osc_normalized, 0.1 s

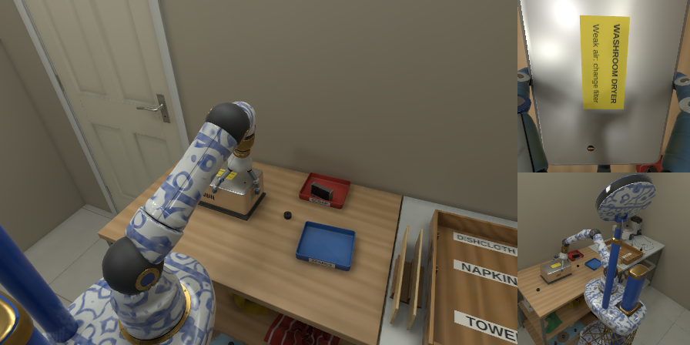R 605 93 95, 3 21 -98, 87 -49 -8, 142, tips 0 -96 136, 79 52 137, -70 41 144. Base. Camera -167 -409 828, 71 37 -60, 43 -90 -5

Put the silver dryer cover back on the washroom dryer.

[-0.001, -0.001, -0.016, 0.000, 0.000, 0.000, -1.00, 0.000, 0.000, 0.000, 0.000, 0.000, 0.000, 0.000, 0.000, 0.000, 0.000, 0.000, 0.000]
